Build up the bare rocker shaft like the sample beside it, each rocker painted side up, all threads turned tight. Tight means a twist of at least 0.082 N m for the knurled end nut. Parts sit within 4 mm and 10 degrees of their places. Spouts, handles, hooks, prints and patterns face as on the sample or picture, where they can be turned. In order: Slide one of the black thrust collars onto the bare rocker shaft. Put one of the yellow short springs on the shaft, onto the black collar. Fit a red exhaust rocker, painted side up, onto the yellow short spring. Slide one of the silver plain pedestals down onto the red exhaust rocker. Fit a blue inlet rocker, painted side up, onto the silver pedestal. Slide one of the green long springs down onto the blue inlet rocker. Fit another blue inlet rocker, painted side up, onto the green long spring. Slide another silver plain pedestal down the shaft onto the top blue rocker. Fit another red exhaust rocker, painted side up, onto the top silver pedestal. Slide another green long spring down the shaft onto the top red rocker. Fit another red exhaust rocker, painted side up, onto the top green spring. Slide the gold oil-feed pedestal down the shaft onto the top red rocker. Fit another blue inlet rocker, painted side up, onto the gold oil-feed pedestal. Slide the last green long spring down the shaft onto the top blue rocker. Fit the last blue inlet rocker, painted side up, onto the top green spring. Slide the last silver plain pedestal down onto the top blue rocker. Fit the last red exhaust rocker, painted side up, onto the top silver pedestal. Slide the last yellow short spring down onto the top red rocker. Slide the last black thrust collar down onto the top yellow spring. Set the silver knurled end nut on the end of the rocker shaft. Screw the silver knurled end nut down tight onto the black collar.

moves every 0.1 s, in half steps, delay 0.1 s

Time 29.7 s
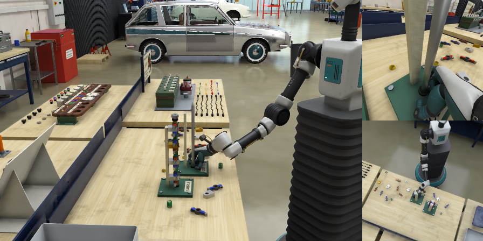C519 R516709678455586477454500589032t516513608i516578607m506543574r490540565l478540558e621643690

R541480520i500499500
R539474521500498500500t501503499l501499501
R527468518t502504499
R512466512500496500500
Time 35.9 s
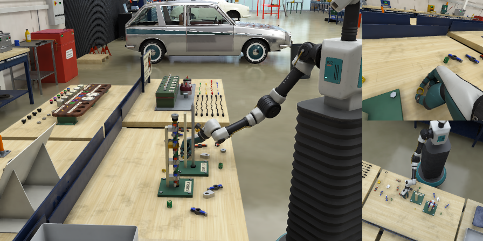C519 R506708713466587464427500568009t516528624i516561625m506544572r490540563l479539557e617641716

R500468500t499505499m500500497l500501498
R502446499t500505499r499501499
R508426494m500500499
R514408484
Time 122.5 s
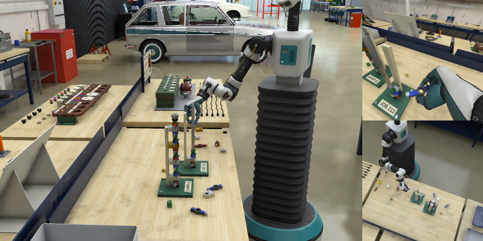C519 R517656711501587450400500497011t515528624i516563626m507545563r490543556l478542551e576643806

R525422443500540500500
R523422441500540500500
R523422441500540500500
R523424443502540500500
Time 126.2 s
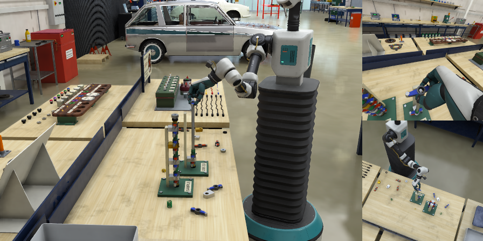C519 R517624679467587463424500566010t516528624i516563626m507545563r490543556l478542551e591623737

R504562501
R504580503
R504600503
R504610503
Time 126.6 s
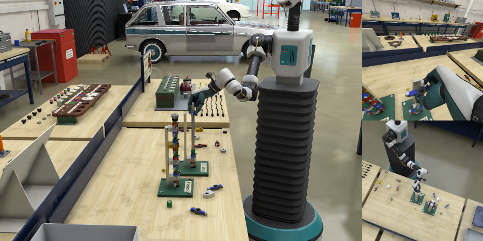C519 R517637679467587463424500565011t516528624i516563626m507545563r490543556l478542551e593627741

R504616501
R504618503
R502612502
R502604502
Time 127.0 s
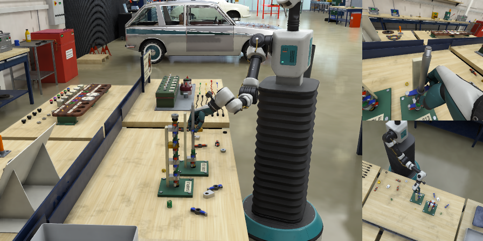C519 R517660679467587463424500566011t516528624i516563626m507545563r490543556l478542551e595633746

R504586501
R504568501
R504546503
R502528502i501488496
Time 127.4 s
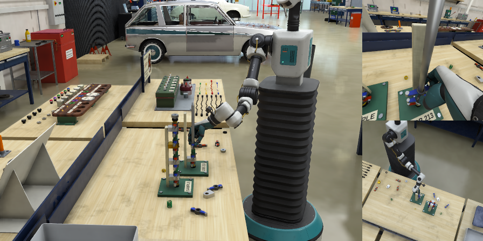C519 R517677679467587463424499566010t516528624i516563626m507545563r490543556l478542551e595634748

R502512502
hold
R504494501
hold
hold
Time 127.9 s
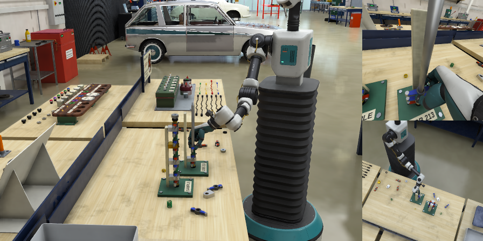C519 R517680679467587463424500565011t517528624i515563625m507545563r490543556l478542551e595635748

Rt500506499i501494499
Rt500499500i500499500
Rt500498500i500502500
Rt500496500i500504500
Rt500490500i500511500m500500502r500499502l500499501
Rt499484500i500519500m500499505r500498504l501498505
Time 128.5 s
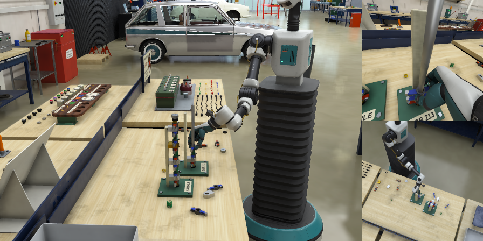C519 R517680679467587463424500565014t517526624i515565626m507545563r490543556l478542551e595634748

Rt499487500i500515500m499500506r500499503l500499503
Rt499493500m499500506r500497504l501498504
Rt499498500m499500506r500499505l501498503
Rm500499505
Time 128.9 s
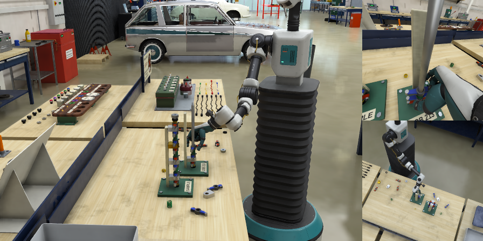C519 R517680679467587463424500565037t516511624i515582626m506544569r490541560l478540555e595634748

R502490502r500501503l500500502
R502482502r500500502
R509472507l500500501
R520462515r500500501l500500501
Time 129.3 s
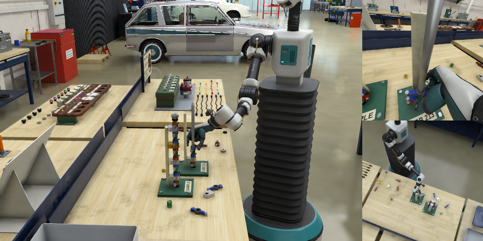C519 R517679679467587463424500565037t515511625i515583626m506543574r490540565l478539558e595635748

R534462527
R545474539500498500500
R547488548500492500500
R541496553500484500500
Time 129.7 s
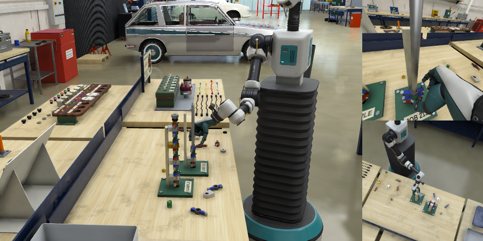C519 R522673683468587462424500565037t515511625i515583626m506543574r490540566l478539559e600639753

R530504557500476500500l501500501
R519510562500470500500
R511516564500464502500
R503518563500458502500
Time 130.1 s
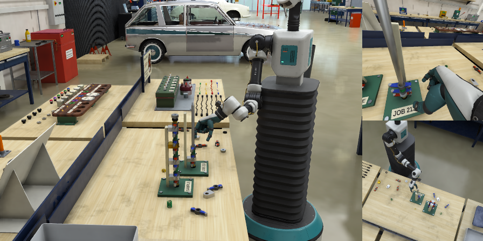C519 R529674694473587458416500554037t515511625i515583626m506543574r490540566l479539560e606647767

R499520561500456502500
R493520558498456500500
R492520553498458500500
R490522553500458500500
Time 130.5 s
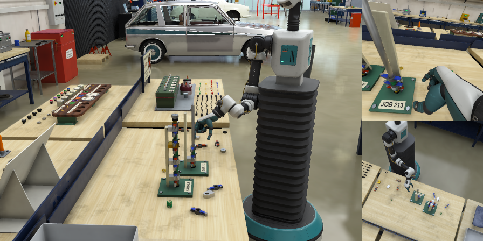C519 R529678705486586452404500528037t515511625i515583626m506543574r490540566l479539560e604653787

R490522551500458500500
R490522551500456500500
R491522549498456500500
R488522551498456500500
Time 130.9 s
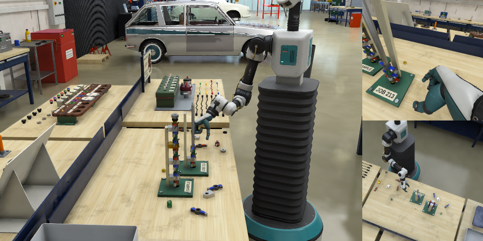C519 R527683715500586450400500500037t515511625i515583626m506543574r490540566l479539560e595651808

R489522549498458500500
R486522551500458500500
R488522551500458500500
R488522551500458500500
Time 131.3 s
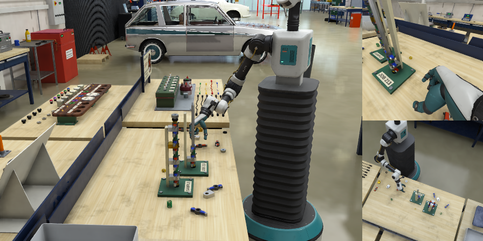C519 R525688725515586451404500471037t515511625i515583626m506543574r490540566l479539560e582641826

R488522551500456500500
R488520553500456500500
R488516551500460500500
R493514547500464500500
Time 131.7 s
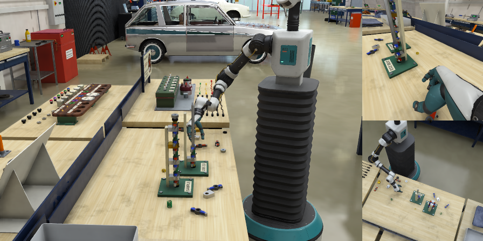C519 R523693736528586457417500444037t515511625i515583626m506543574r490540566l479539560e570629836

R493512544500468500500
R498510542500472498500
R498506542500474498500
R500506540500474498500
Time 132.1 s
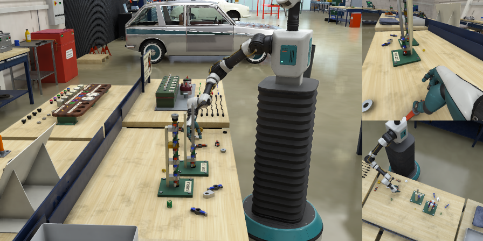C519 R522696745537586464431499428037t515511625i515583626m506543574r490540566l479539560e560617839

R500504542500472500500
R500504551500468500500
R501504559500466500500
R502504567500462498500
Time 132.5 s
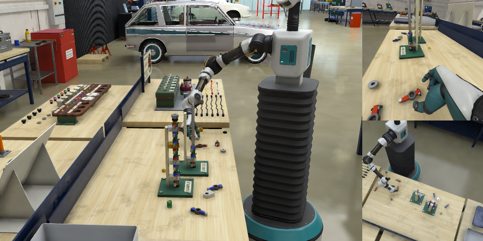C519 R521698754543586472445500416037t515511625i515583626m506543574r490540566l479539560e553607838

R501502575500458498500
R503502575498458500500
R503502573498462500500
R504502565500466498500
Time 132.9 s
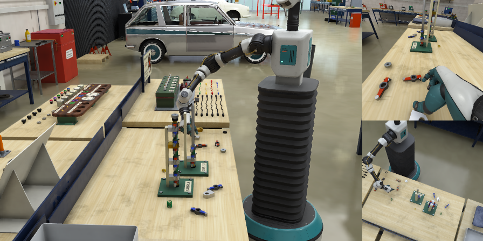C519 R521699769549585483469500405037t515511625i515583626m506543574r490540566l479539560e550605836

R504500557500470498500
R503500545500476500500
R503500535500482500500
R502498525502488500500
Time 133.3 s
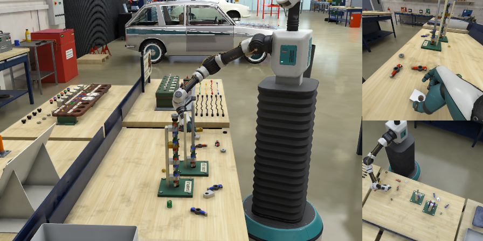C519 R521700781552585493488499401037t515511625i515583626m506543574r490540566l479539560e551607835

R504496515502492500500
R503496509
hold
hold
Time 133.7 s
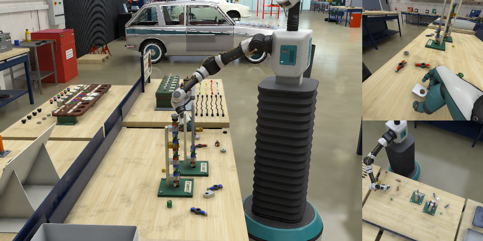C519 R522700785552585497494499400037t515511625i515583626m506543574r490540566l479539560e551608834

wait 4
R503496496
R503496494
hold
hold
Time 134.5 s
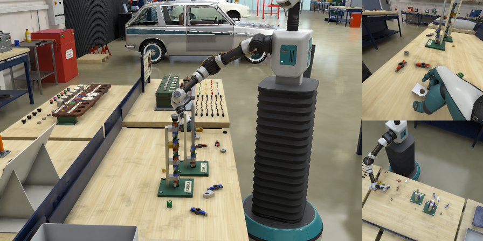C519 R522700785552585497494500400037t515511625i515583626m506543574r490540566l479539560e551608834

hold
R505506491500498500500t500505500i500496500
R508518485
R509530481500498498500i500496500
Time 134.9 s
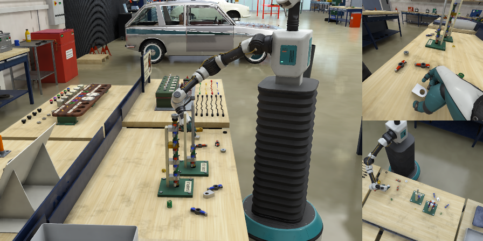C519 R522701784552585497495499400034t515513625i515581626m506543574r490540566l479539560e551609834

R508532485t500504500i500495500
R508528487t500504500i500495500
R505518493i500494500
Rt500504500i500494500
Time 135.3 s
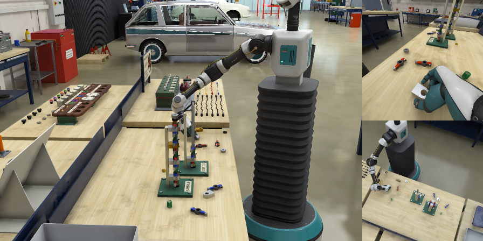C519 R523707781553585497495500400026t515518625i515575626m506543574r490540566l479539560e554617829

Rt500504500i500494500
Rt500504500i500494500
Rt500505500i500493500
Rt500505500i500493500
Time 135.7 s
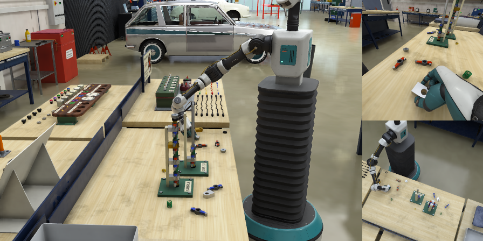C519 R523708781553585497496500400019t515522625i515569626m506543574r490540566l479539560e554618828

Rt500503499i500496499
Rt500509498i501490497m500500498r500500498l500501498
Rt501516496i502485495m500500497r500500497l501500497
Rt502519495i503483494m500500497
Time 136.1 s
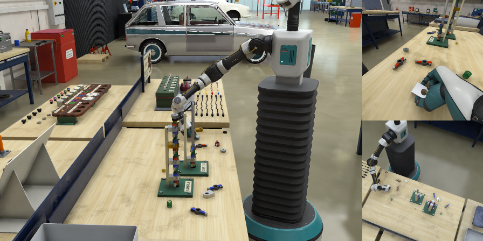C519 R523708781553585497496500400017t515523624i515566626m506543573r490540565l479539559e554618828

R502492498t502519495i502482494m500500497r500500497l501500497
R502484498i502483495m500500497r500500497
R502472498m500500497l500500497
R502458498m500500497r500500497l500500498
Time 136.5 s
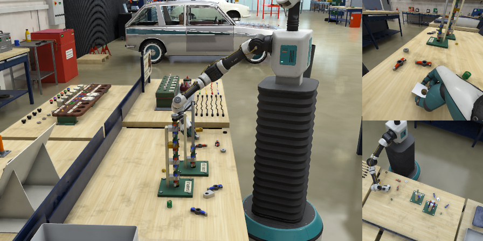C519 R523707781553585497496500400016t515524624i515566625m506544569r490540561l479539555e554618828

R501456492500502500500
R501466482500506500500i503482494m500500497r500501497l500501498
R502478470500512500500
R502484460500516500500m500500497r500501498
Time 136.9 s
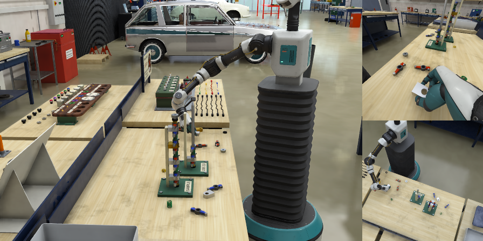C519 R523700779553585496493500400016t515524624i515566625m506544566r490540558l479540553e551611833

R502486460500516500500
R501488466500512500500m500501498r500501499l500501499
R501492478500508500500
hold
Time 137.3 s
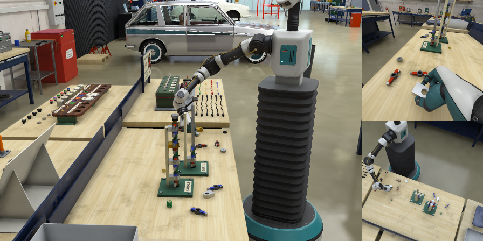C519 R523699772553585491484500401016t515524624i515566625m506544563r490541557l479541552e551608834

Rr499501499l500501499
hold
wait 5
B501502498
B505509491
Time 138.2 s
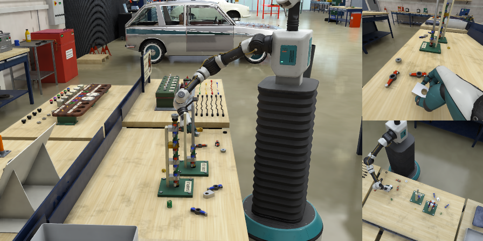C519 R523699771552585491483500401016t515524624i515566625m506545563r490542556l478542551e551608834

B510518480
B516528469
R507494495 B521536459
B526544451
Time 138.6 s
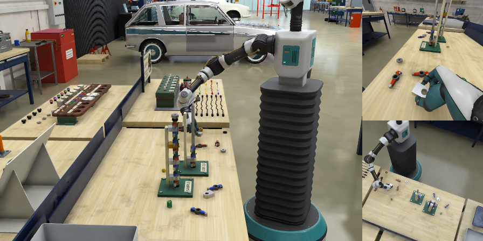C519 R528699773552584487477499403016t515524624i515566625m506545563r490542556l478542551e558608834

B530550445
B533555439
B536559434
B537559432
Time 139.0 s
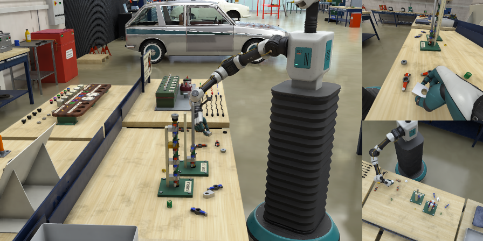C519 R542699773549585479461500408016t515524624i515566625m506545563r490542556l478542551e580608829

B537559432
B536558434
B534555438
B532552442
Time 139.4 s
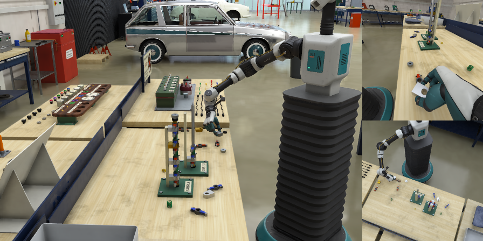C519 R558699771544585470444500417016t515524624i515566625m506545563r490542556l478542551e606609818

B527545450
B522538457
B518530466
B512521476
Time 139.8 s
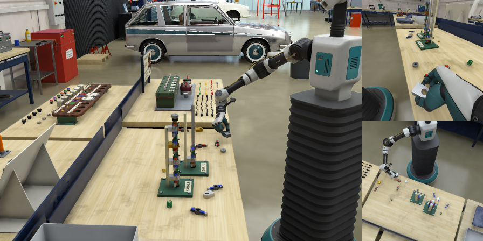C519 R569699768539585464433500426016t515524624i515566625m506545563r490542556l478542551e624609807

B507512487
hold
hold
hold
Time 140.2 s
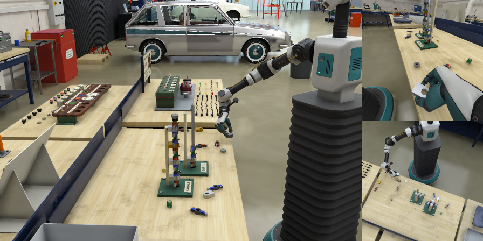C519 R571699767538585463430500428016t515524624i515566625m506545563r490542556l478542551e630609802

hold
hold
R499492489502502499500
R493490486502506499500
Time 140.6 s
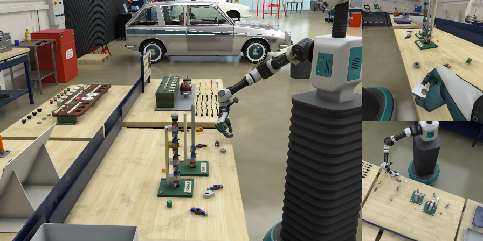C519 R571699767538585463430500428016t515524624i515566625m506545563r490542556l478542551e630608803

R484486477500512500500
R476482469500518500500
R467474454500524500500
R461468443500530500500
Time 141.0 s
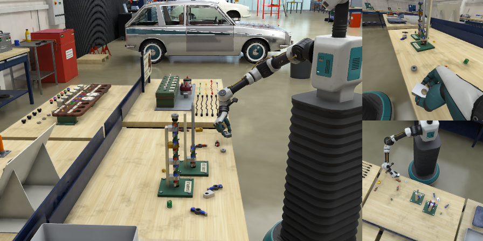C519 R567696762535585460424500434016t515524624i515566625m506545563r490542556l478542551e630607804

R456462432500536500500
R453458430502540499500
R461460437500536500500
R468464447501532502500
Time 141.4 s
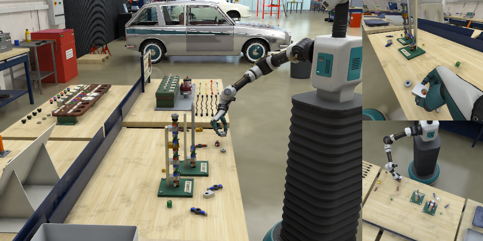C519 R558690750525585453411501454016t515524624i515566625m506545563r490542556l478542551e629603805

R474468455500528500500
R476468456500528500500
R477466458498528501500
R479462457498528501500
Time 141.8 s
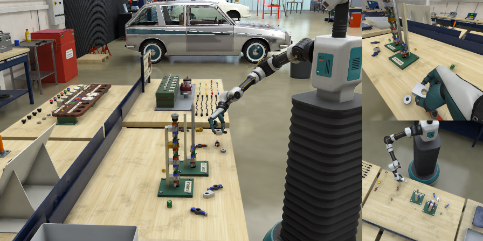C519 R553684741516585450404501471016t515524624i515566625m506545563r490542556l478542551e632605806

R478458455500530500500
R478452450500534500500
R477444447501540502500
R478438444501544502500
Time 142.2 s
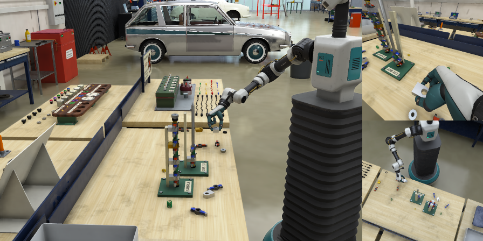C519 R548676733506585447400501491016t515524624i515566625m506545563r490542556l478542551e636614803

R478436446501544502500
R478436446500544500500
R478436446500544500500
R480436445500544500500
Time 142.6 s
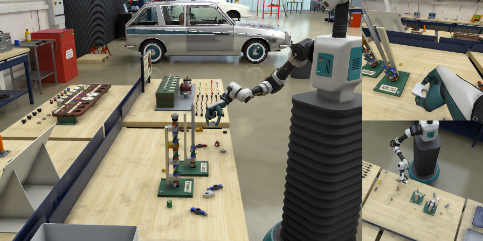C519 R543664723489585448402500520016t515524624i515566625m506545563r490542556l478542551e639628792

R483436446500542500500
R483436446500542500500
R483436446502542499500
R483436446502544499500
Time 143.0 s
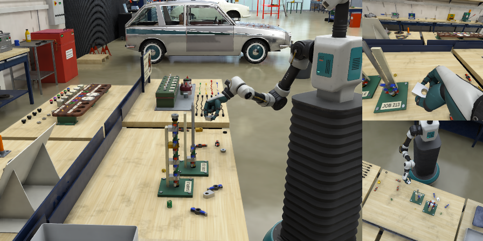C519 R539652713475584453412500547016t515524624i515566625m506545563r490542556l478542551e638645764

R485436445502544499500
R485438445502544499500
R484438443502544499500
R484438443502544499500
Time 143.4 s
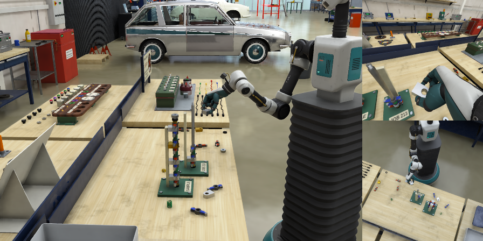C519 R535640703463585462430501571016t515524624i515566625m506545563r490542556l478542551e632648730

R484438443501542502500
R486438443501542502500
R486442443500542500500
R488444443500540500500
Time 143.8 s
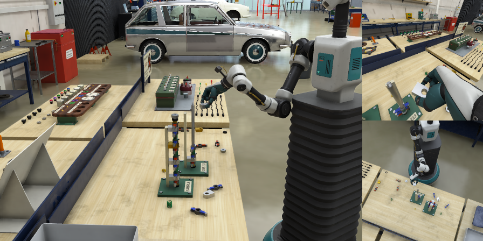C519 R531629692454585475453500588016t515524624i515566625m506545563r490542556l478542551e627639705

R488450448500536500500
R491458453500530500500
R493466461500526500500
R493472468500520500500
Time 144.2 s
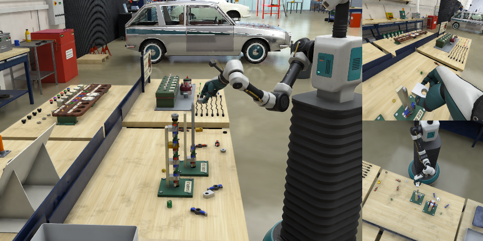C519 R528621683449585486474500597016t515524624i515566625m506545563r490542556l478542551e620627692

R495478476500516500500
R498484483500510500500
R501490488500506500500
hold
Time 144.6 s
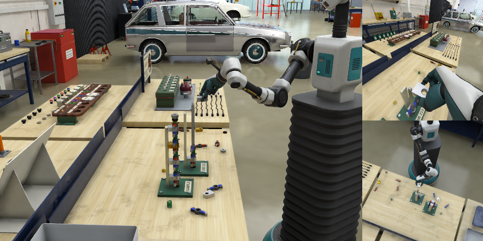C519 R527618679449585492484500599016t515524624i515566625m506545563r490542556l478542551e617620687

hold
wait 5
R503494501
hold
hold
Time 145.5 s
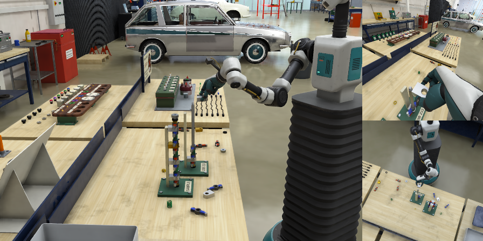C519 R527617679448585492485500599016t515524624i515566625m506545563r490542556l478542551e616619687

R504496500
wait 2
R493498499501502502500
R479498499
R462498500501504502500
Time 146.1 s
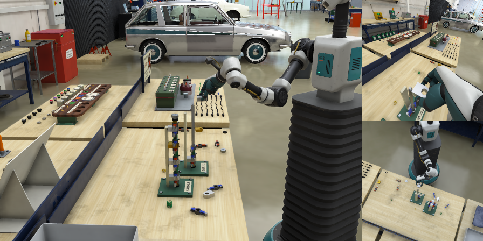C519 R527617679448585492485500599016t515524624i515566625m506545563r490542556l478542551e616619687

R454498502501506502500
R456500501
R464500499498504501500
R479502499
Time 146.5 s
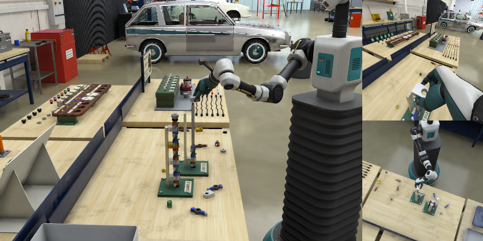C519 R518618679447585494488499599016t515524624i515566625m506545563r490542556l478542551e610614688

R491502500
R499510498
R502514499
R504520498
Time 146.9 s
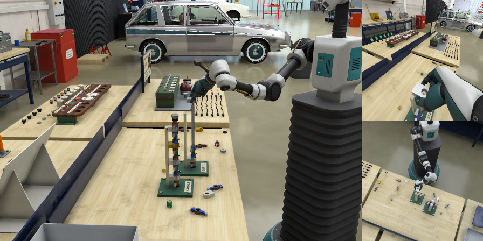C519 R515620679447585494489500599016t515524624i515566625m506545563r490542556l478542551e608612689

R504520500
R504526500
R504536500
R504554498
